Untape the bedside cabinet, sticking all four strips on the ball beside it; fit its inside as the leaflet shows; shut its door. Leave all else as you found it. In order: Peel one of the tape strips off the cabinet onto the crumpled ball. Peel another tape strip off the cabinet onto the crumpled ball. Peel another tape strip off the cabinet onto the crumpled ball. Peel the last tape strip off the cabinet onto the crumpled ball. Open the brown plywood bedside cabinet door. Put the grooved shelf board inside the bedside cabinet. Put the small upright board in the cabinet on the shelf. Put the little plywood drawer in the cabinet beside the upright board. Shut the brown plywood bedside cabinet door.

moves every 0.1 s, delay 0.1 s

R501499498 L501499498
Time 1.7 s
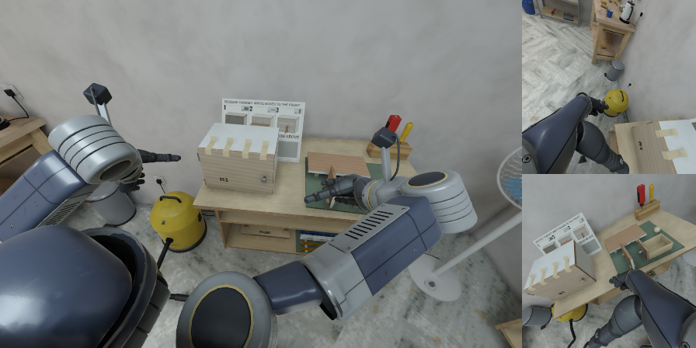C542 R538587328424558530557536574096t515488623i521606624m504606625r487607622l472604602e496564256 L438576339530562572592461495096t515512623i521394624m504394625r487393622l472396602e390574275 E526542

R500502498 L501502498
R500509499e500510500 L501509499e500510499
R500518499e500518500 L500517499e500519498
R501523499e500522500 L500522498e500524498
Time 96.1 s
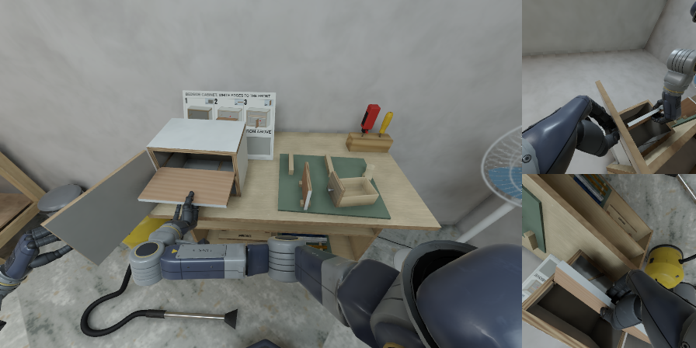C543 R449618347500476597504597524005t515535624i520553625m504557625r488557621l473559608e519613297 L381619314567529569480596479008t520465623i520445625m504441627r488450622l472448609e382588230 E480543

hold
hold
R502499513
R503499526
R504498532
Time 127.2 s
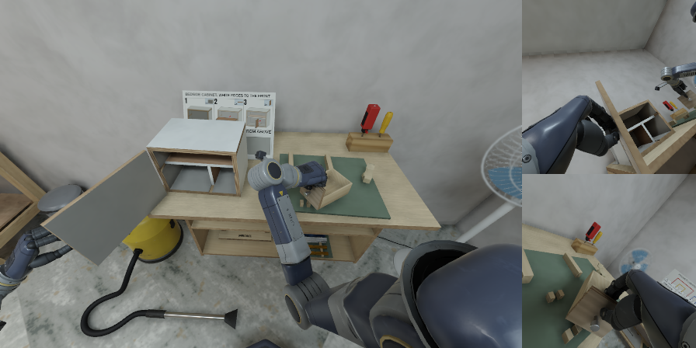C543 R543614357537590522577457547009t515533624i524557626m506558625r490542556l478541551e530628279 L381619314567529569480596479008t519465624i520445625m503441627r488450622l472448609e381588230 E480543

R452495479499474500500
R452495478500474500500
R453496478500475500500
R454498477500477500500
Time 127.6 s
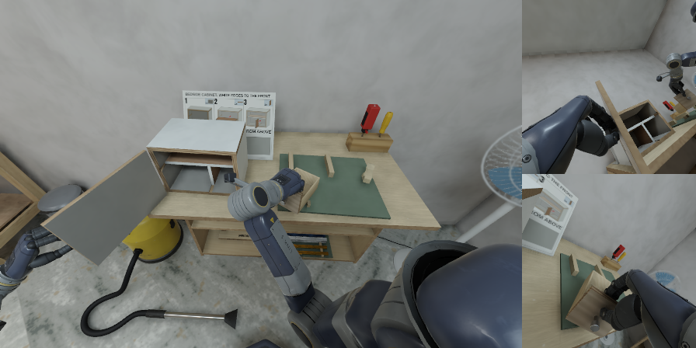C543 R518612347524591535549458576009t515533624i524557626m506558625r490543556l478542551e533632269 L381619314567529569480596479008t519465624i520445625m503441627r488450622l472448609e382588230 E480543

R455500476500480500500
R455504474500484500500
R456507473500488500500 Lm501510495
R458510472499490500500
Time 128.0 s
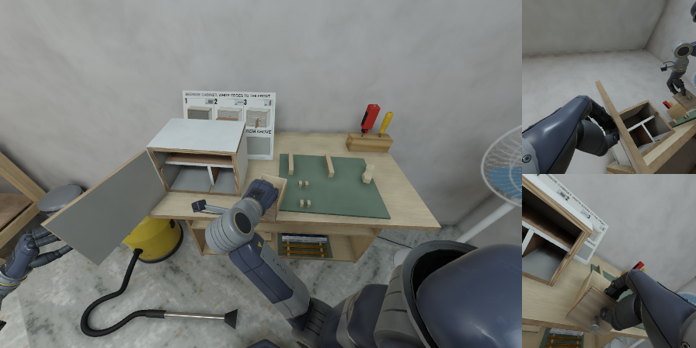C543 R498614336515590540529457586009t515533624i524557626m506558625r490543556l478542551e534632266 L381619314567529569480596479008t519465624i520445625m503441627r488450622l472448609e382588230 E480543

R459511473499491500500
R459510479500493501500
R461509488500494501500
R462507500500494501500
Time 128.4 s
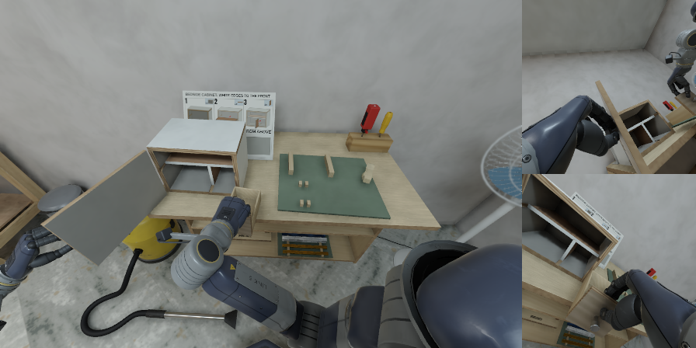C543 R480619327510591541519458589009t515533624i524557626m506558625r490543556l478542551e530631266 L381619314567529569480596479008t519465624i520445625m504441627r488450622l472448609e382588231 E480543

R464505508500494501500
R466504512501494501500
R470503512501495501500
R481501509
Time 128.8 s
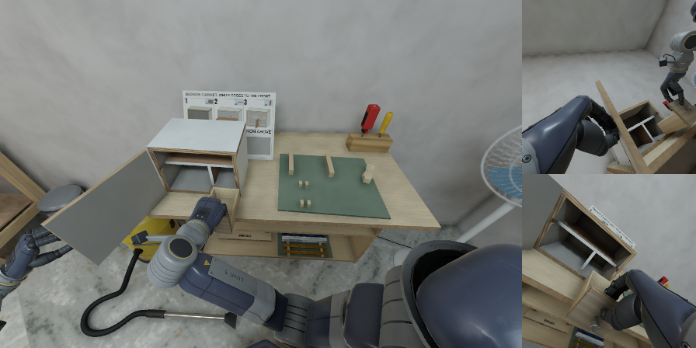C543 R464621332506591542512458590009t515533624i524557626m506558626r490543556l478542551e522628269 L381619314567529569480596479008t519466624i520445625m504441627r488450622l472448609e382588230 E480543

R492500504500498501500
hold
hold
R501499500501500500500
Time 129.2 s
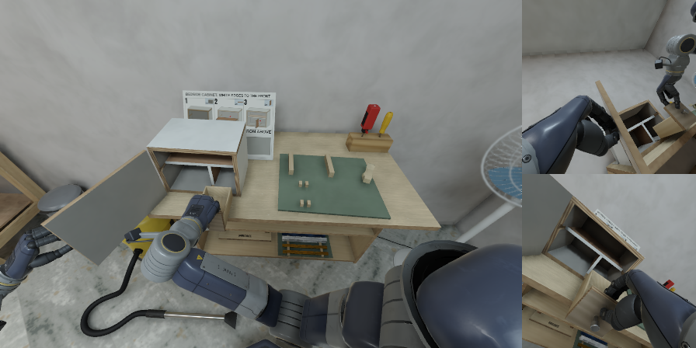C543 R462622333505591541511458590009t515533624i524557626m506558626r490543556l478542551e521628270 L381619314567529569480596479008t519466624i520445625m504441627r488450622l472448609e382588230 E480543

R501499500
R501498500
R501499505502502500500
R501500511503504501500
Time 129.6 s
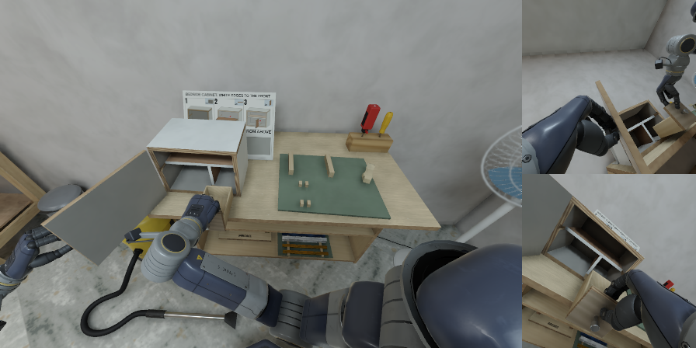C543 R462622334505590543512457590009t515533624i524557626m506558626r490543556l478542551e521628270 L381619314567529569480596479008t519466624i520445625m504441627r488450622l472448609e382588230 E480543

R501501514
R502500515
R504499515
R505499513
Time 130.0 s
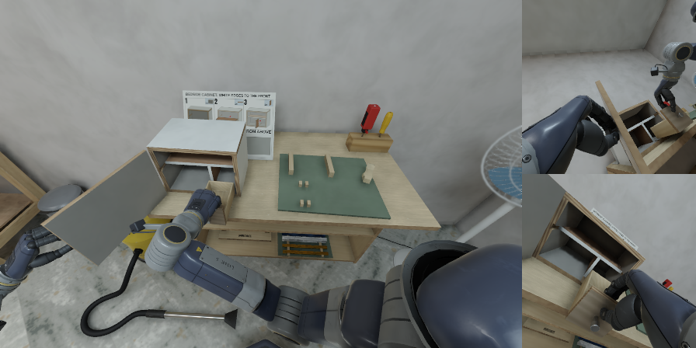C543 R462622341506590544514456589009t515533624i524557626m506558626r490543556l478542551e520627272 L381619314567529569480596479008t519466624i520445625m504441627r488450622l472448609e382588230 E480543

R506500512
R507500512
R506500512
R504500513
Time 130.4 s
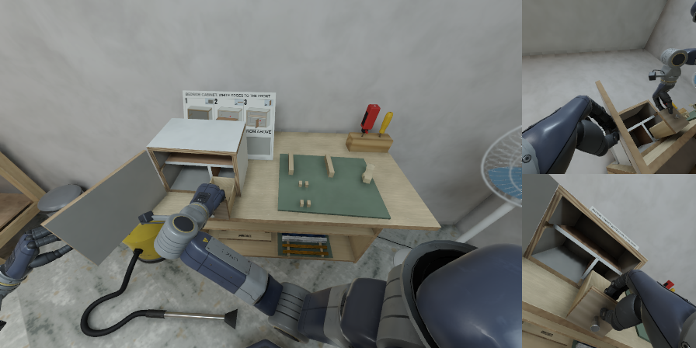C543 R464623346506590544514456589009t514533624i524557626m506558626r490543556l478542551e521627273 L381619314567529569480596479008t519466624i520445625m504441627r488450622l472448609e382588230 E480543

R503500513501499500500
R503499512
R502499507
hold
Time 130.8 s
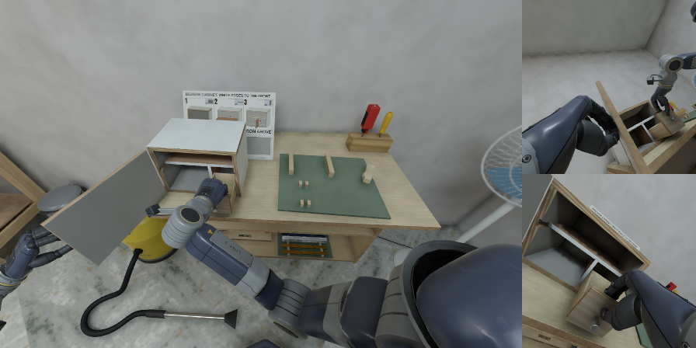C543 R465623351506590544513456589009t514533624i524557626m506558626r490543556l478542551e521627274 L381619314567529569480596479008t519466624i520445625m504441627r488450622l472448609e382588230 E480543

hold
hold
hold
R502499509500500500500
R503499519
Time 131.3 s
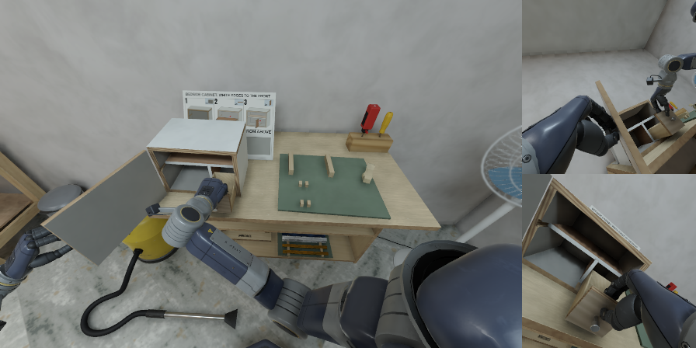C543 R465623352505590544513456589009t514533624i524557626m506558626r490543556l478542551e521626275 L381619314567529569480596479008t519466624i520445625m504441627r488450622l472448609e382588230 E480543

R503499523499499500500
R503500522
R504499522
R504500521500500500500t503511497i499494498m500494497
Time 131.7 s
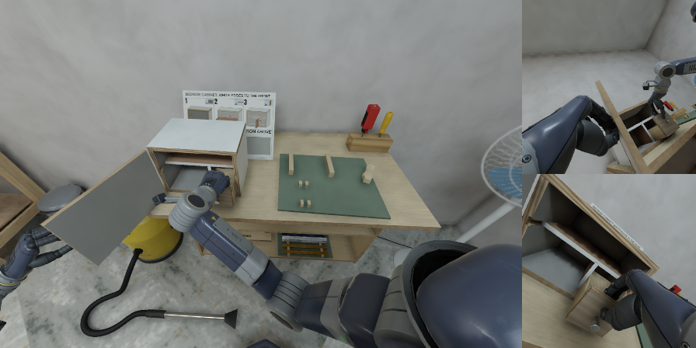C543 R466623360506590543512457589009t514533624i524557626m506558626r490542556l478542551e520625278 L381619314567529569480596479008t519466624i520445625m504441627r488450622l472448609e382588230 E480543

R503500513t501504499i500498499m500498499
Rt500499500i500501500m500501500
Rt500498500i500502500m500502500
Rt500497500i499503500m500503500
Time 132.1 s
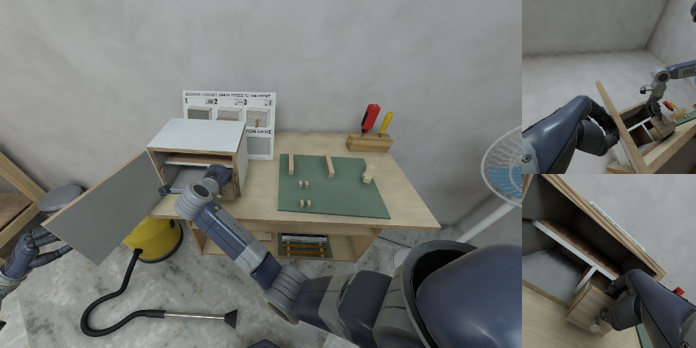C543 R466623366506590542512457590011t515532624i524558626m506559626r490542556l478542551e519623281 L381619314567529569480596479008t519466624i520445625m504441627r488450622l472448609e382588230 E480543

Rt500496500i500504500m500504500
Rt500492500i500510500m500509500r500500503l501498502
Rt500495500r500499504l501497503
Rm500505500r500498507l500499504
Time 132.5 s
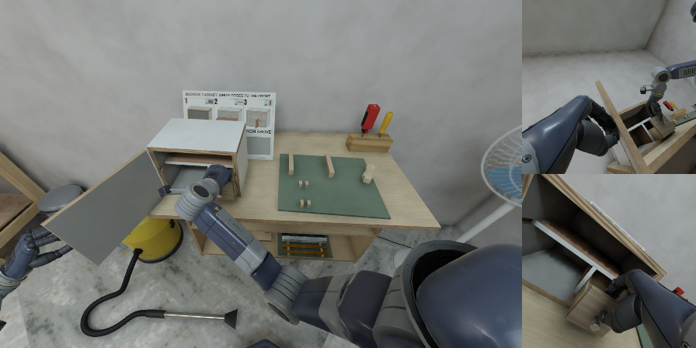C543 R466623366506590542512457589020t514528624i524563626m506563626r490542556l478541551e519623281 L381619314567529569480596479008t519466624i520445625m504441627r488450622l472448609e382588230 E480543

Rr500499504l500499503
R501497499r500500504
R501487497504498500500i500500499r500500502l501500502
R501478492508496499500r500500502l501500502
